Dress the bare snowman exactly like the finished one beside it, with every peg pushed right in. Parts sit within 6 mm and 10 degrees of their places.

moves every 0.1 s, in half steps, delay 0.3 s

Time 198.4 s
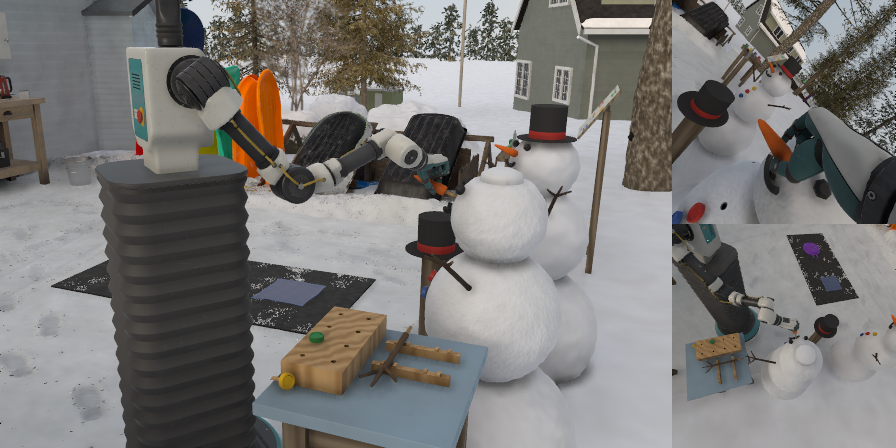C516 R574598702538588528551455573014t516526624i515566625m507545563r490543557l478542551e471582644

R508500497
R508502495
R508502495
R508500495
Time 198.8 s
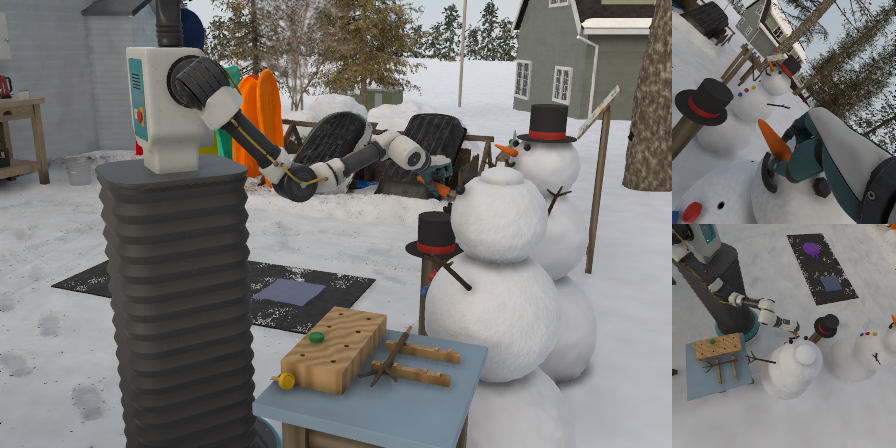C516 R576599702538588528551455573014t516526624i515566625m507545563r490543557l478542551e473581643

R508500497
R508500497
R508502497
R508500495
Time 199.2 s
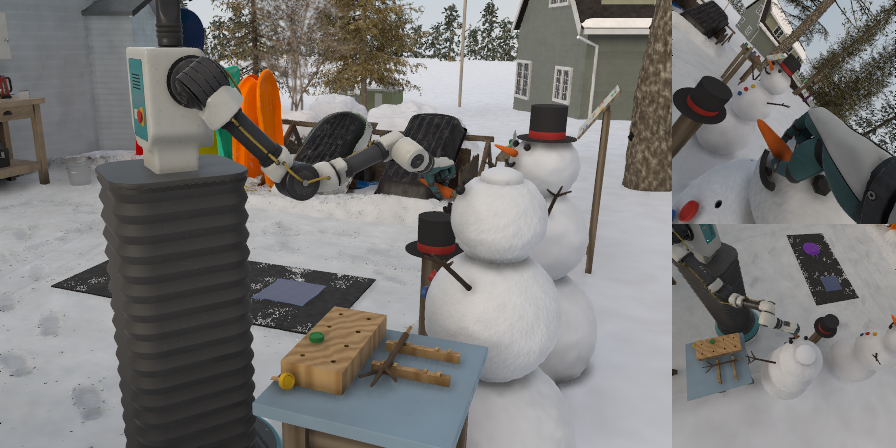C516 R578600700538588528551455573014t516526624i515566625m507545563r490543557l478542551e475580643

R508500495
R508500495
R508500495
R508502495
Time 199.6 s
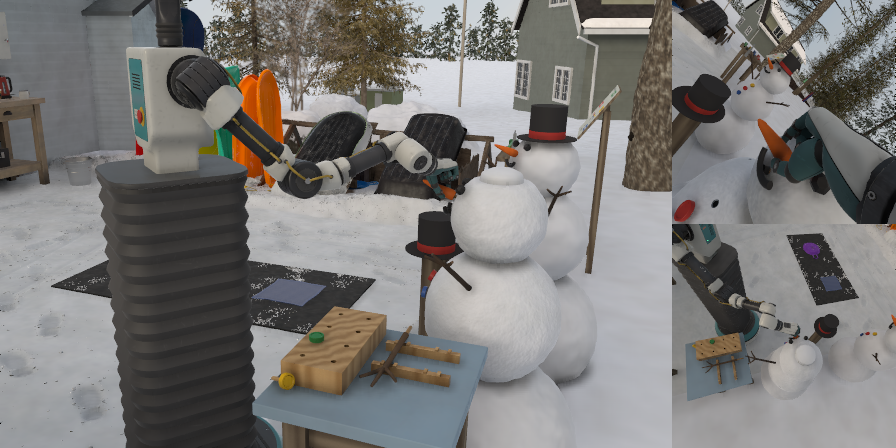C516 R580601700538588528551455573014t516526624i515566625m507545563r490543557l478542551e476578642

R510504495t499509498i501492498
R510504495t498511497i501490497
Rt498513497i501488497m500500499r500500499
R496496500t498515496i502486496
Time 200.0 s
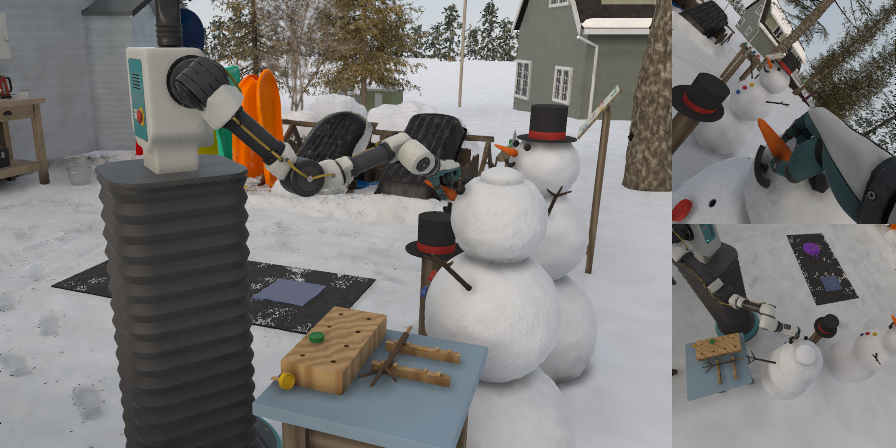C516 R582601699538588528551454573014t517526624i516566625m507545564r490543557l478542551e478577642

hold
hold
R498498500
hold
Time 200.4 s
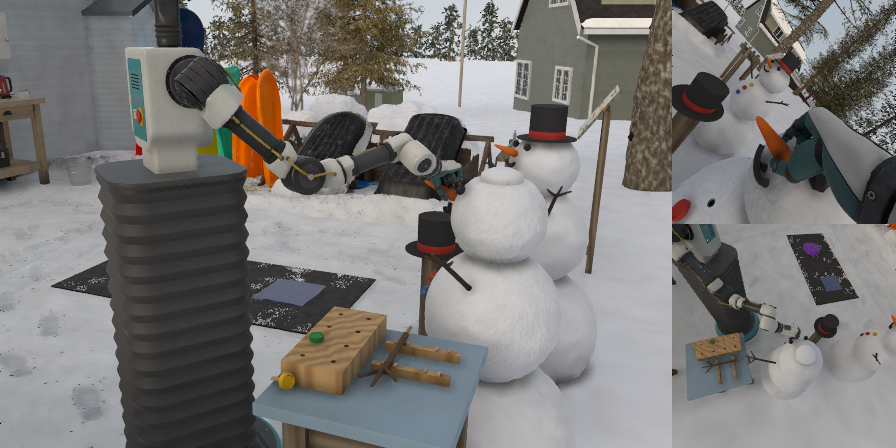C516 R582601699538588528551454573014t516526624i516565625m507545563r490543556l478542551e478577642

hold
R498500500t500508498i501492498
R496500500t500501500i500499500
R496502500t500498500i500502500
Rt500496500i500504500
Rt499493500i500508500m500499502r500499502l500499501
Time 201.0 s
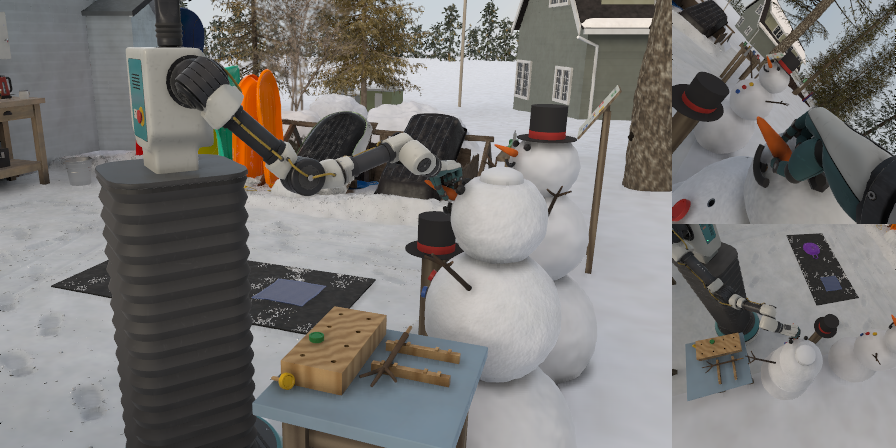C516 R582601699538588528551454573014t517525624i516566625m507545563r490543556l478542551e478577642

R494492501i500508500m500499506r500498504l500498504
R478472500t499497500i499505500m500500507r500499503l501497504
R460452499m500500506r500499506l501499505
R450442500m499500506
